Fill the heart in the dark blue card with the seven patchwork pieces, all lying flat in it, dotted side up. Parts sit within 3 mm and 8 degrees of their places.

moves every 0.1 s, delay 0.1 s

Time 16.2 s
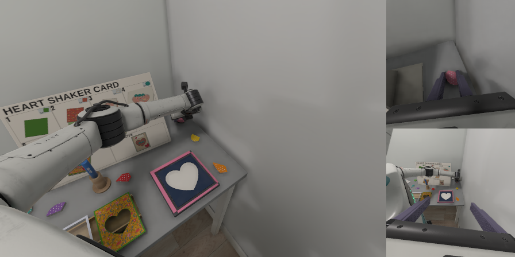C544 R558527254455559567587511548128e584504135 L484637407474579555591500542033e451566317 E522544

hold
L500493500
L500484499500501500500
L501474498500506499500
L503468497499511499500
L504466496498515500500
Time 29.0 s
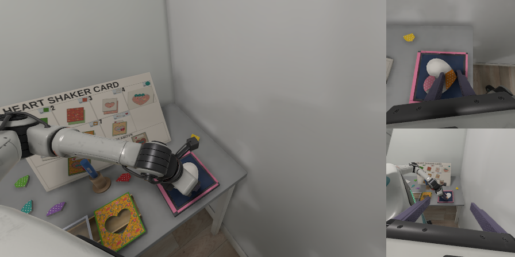C544 R558527254455559567587511548128e584504135 L502632318528591530572500431040e408564308 E522544

L494474505501497499500
L489466511502494498520
L481464519503491498500
L474466525503489498500
L470468528504488497500
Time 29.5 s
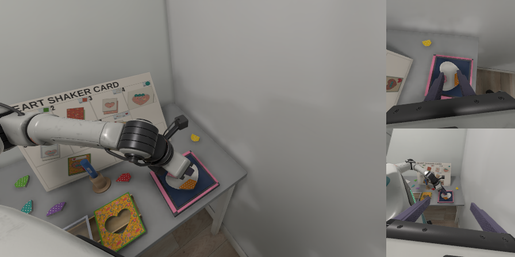C544 R558527254455559567587511548128e584504135 L493615326527589537581500441042e400555305 E522544

L468469529504488497500e474476484
L468469530504488497500
L469469530505488498500
L469471528505489499500
L471473526504490499500
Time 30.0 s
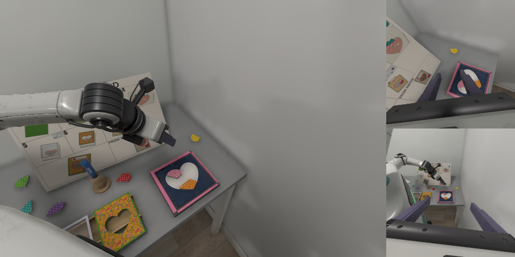C544 R558527254455559567587511548128e584504135 L476598342521584550592500461060e387545296 E522544

L477478521503492499500
L484484515502495499500
L490491509502497500500
L494495505
L498497503
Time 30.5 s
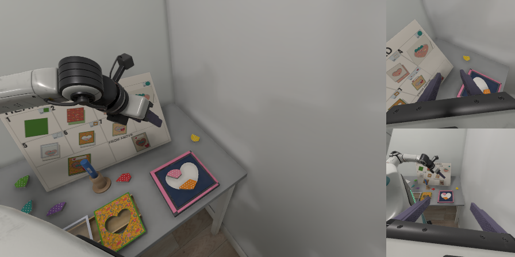C544 R558527254455559567587511548128e584504135 L467590349518582555595500469060e384542292 E522544

hold
hold
hold
B496500498
B485500490
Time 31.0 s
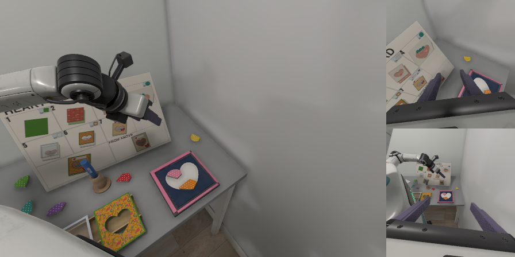C544 R558527254455559567587511548128e584504135 L467590350517582555595500469060e384542291 E522544

B470501480
B456501471
B448501465
L500499499 B446502463
B449502466
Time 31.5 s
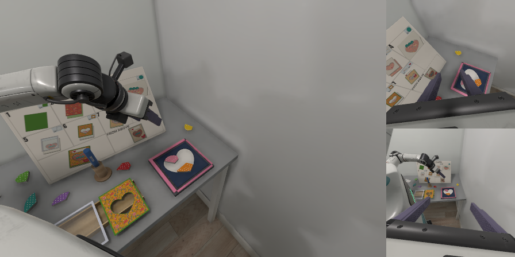C544 R558527254455559567587511549128e584504136 L467589350517582555595501469060e384542292 E522544

B457501472
B470501480
B486500490
L500502502
L500502502
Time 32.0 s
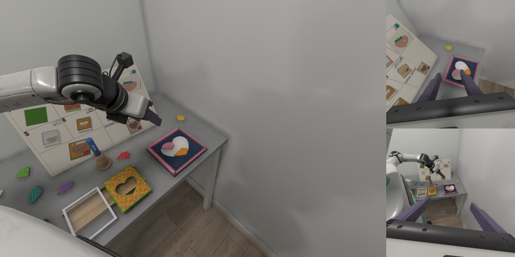C544 R558527254455559567587510548128e584504136 L467589350517582555595501469060e384542292 E522544

hold
hold
hold
hold
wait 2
R501501500500499500500
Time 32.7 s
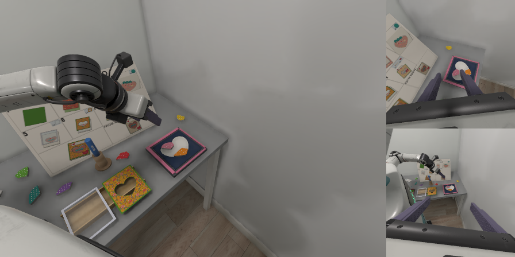C544 R558527254455559567587511548128e584504136 L467590350517582555595500469060e384542292 E522544

R502503500499498499500e508501502
R504504501499498499500e513503504
R506505501499497499500e518505506
R507507501499496498500e522507508
R508510502498495498500e525507511
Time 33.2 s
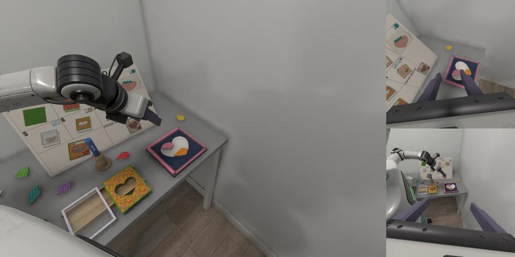C544 R560529254453561564584509553128e592506138 L467590350518582555595500469060e384542292 E522544

R510511504498495498500e528509514
R512513506498495497500e531512516
R513515508498494497500e534514519
R513517510499494497500e534517523
R513519513499494497500e534520525
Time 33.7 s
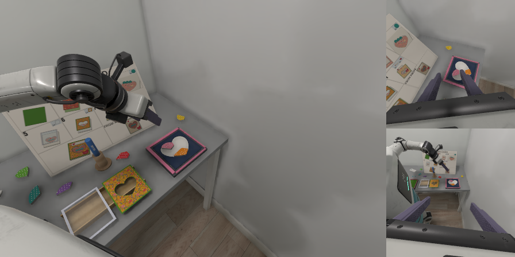C544 R567537258449565556578508562128e610513148 L467590350518582555595500469060e384542292 E522544

R513522515498494497500e534523529
R513524518498495497500e532526533
R512526521499496497500e529530536
R510527524499496497500e526530537
R507528526500496497500e522531539
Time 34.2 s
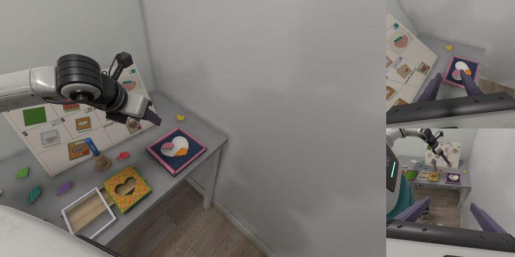C544 R573551269447569549572506570128e627528167 L467589350518582555595500469060e384542292 E522544

R504530527500496497500e518534540
R501530528500497497500
R498531529499498497500
R495530529500499497500
R492529529500499497500e501534536
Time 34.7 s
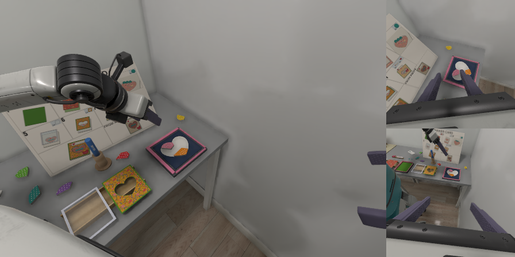C544 R573568285447572545567503574128e633547189 L467589350517582555595501469060e384542292 E522544

R490528527500499498500e496535537
R488526526e493533533
R487523524500500498500e492529529
R485521521e490526527
R485518518e489523523
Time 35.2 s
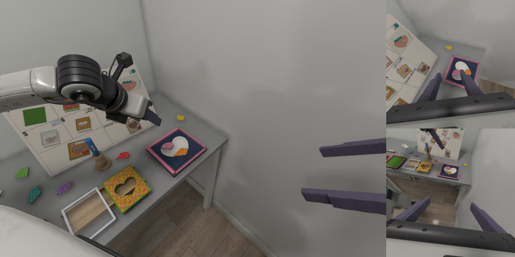C544 R566582299449574544566502575128e630565208 L467590350517582555595501469060e384542292 E522544

R486515516500500499500e489520521
R487513514e489517518
R489511511501500499500e491513513
R492508508e493510509
R494504505e494507507
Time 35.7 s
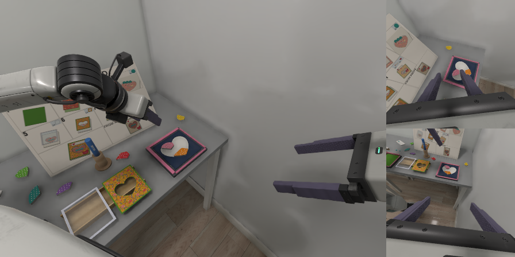C544 R560589306450574544566500575128e624573217 L467589350517582555595500469060e384542292 E522544

R497502503
R499501501
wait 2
B500500501
B500500506
B500500516
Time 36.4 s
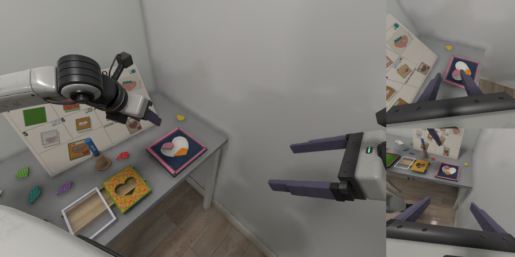C544 R559589306450574545566500575128e623575218 L467590350517582555595500469060e383542291 E522544

B499500527
R499500500 L499500500 B498500537
R499500500 B497500546
L499500499 B497500555
L499500500 B497500562
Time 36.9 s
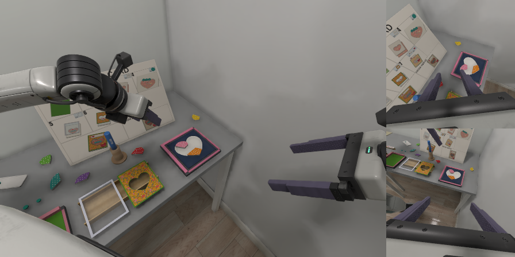C544 R558589306450574544566500575128e623575221 L467590350517582555595501469060e381542289 E522544

R499500500 B497500567
B496500572
B496499576
L499500499 B496499577
B496500577
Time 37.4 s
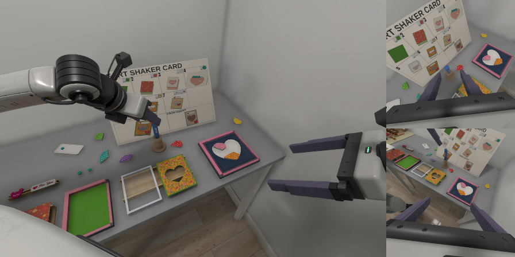C544 R558589306450574544566500575128e623575221 L467590350518582555595500469060e381542287 E522544

B496500576
B496500574
B496500570
B497500564
B497500556
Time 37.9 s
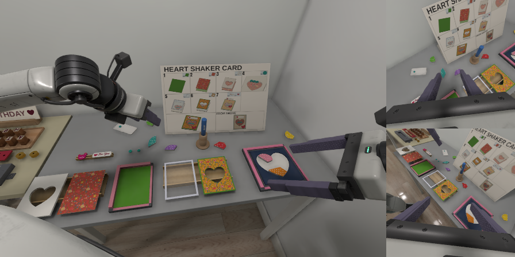C544 R558589306450574544566500575128e623575221 L467590349518582555595500469060e381542288 E522544

L501500501 B497500548
B498500540
R501500500 L501500500 B499499531
B499500520
B499500509
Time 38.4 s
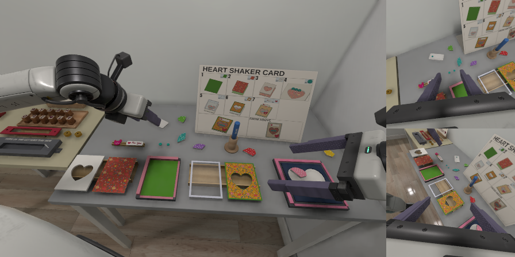C544 R558589306450574544566500575128e623575218 L467590350518582555595500469060e383542291 E522544

R501500499 L501500500 B503500496
B512500479
B522499461
L502501502 B530498447
R501500500 B534498440
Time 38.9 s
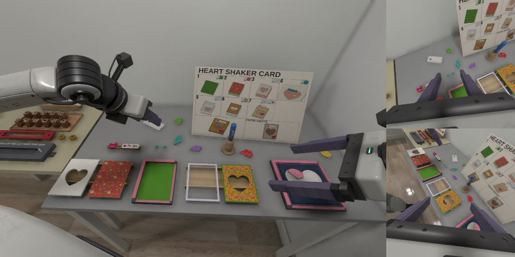C544 R559589306450574545566500575128e624575216 L467590350518582555595500469060e387542296 E522544

R501500499500501500500 L502500500 B534499439
B531499444
R500500500 B525499456
L499499499 B516499472
R499499500 L498499499 B505499489
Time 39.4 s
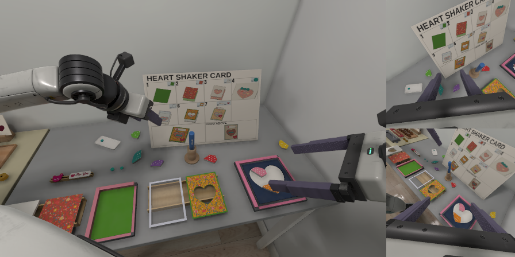C544 R559590306450574545567500574128e623575216 L468590350517582555595501469060e385542293 E522544

R498498500500499500500 L497499498
R498499499
hold
hold
hold
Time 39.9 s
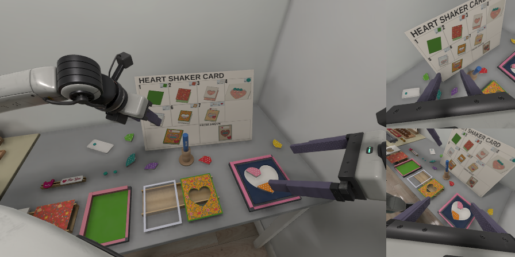C544 R559589306450574544566500575128e623575217 L467590349517582555595500469060e384542292 E522544

L500501499500500500486
L499505498500501500500
L497511495500502500500
L494521490500504500500
L492530486500505500500
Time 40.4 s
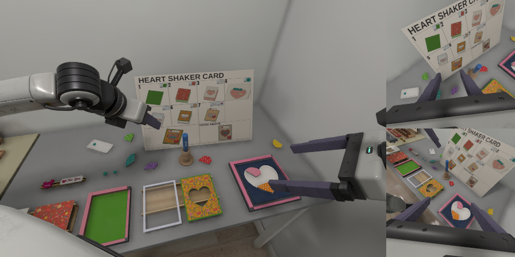C544 R559589306450574544566500575128e623575218 L466595347519582554594501466046e381542288 E522544

L490536482500507500500
L490539480500507500500
L490541478500507499500
L492541479499508499500
L494538484499507500500
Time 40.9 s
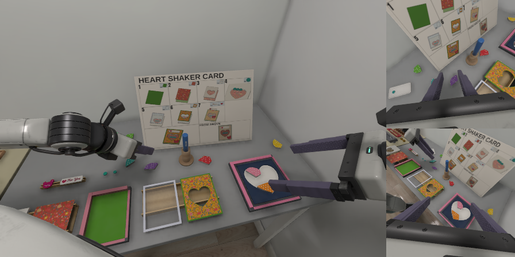C544 R559589306450574544566500575128e623575218 L461616336527582551588500453046e375540278 E522544

L497535490500506500500
L502528496500504500500
L504520502500502500500
L503512504500501500500
L502507503
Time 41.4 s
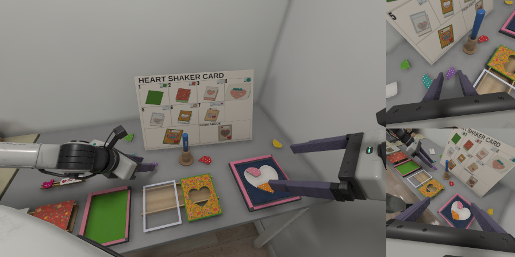C544 R559589306450574544566500575128e623575217 L461630335530582549585500447046e376543280 E522544

L501503502
hold
hold
L502506503
L504512506499499500500
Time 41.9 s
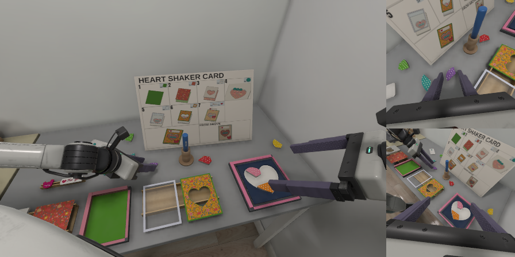C544 R559589306450574545566500575128e623575218 L462632336530582549585500447046e377545281 E522544

L504513507
L504511507500500500488
L502508505
L501504503
hold
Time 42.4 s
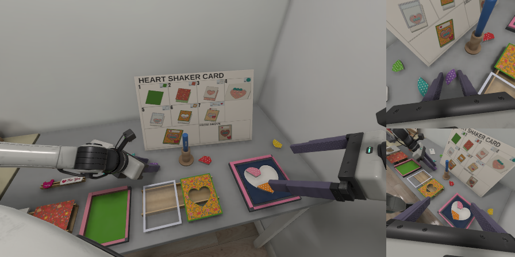C544 R559589306450574545566500575128e623575218 L463637339530582549585500448046e379549284 E522544

hold
hold
hold
hold
L501494500
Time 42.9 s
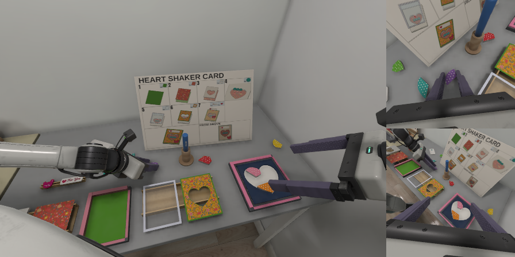C544 R559589306450574544566500575128e623575218 L464637339530582549585500448035e379549284 E522544

L502488500
L501491500
hold
hold
L505485495499503500500
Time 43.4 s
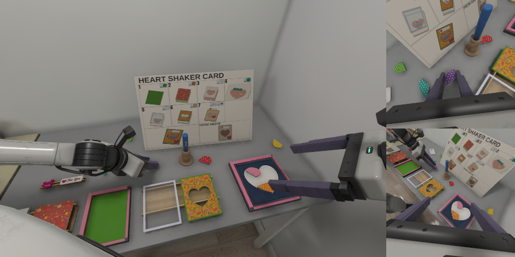C544 R559589306450574544566500575128e623575218 L464634339530582549585500448035e379548284 E522544

L512471489499507501500
L521470485500511501500
L530476484499514501500
L539483485499516501500e511507518
L545489486499518500500e519510525
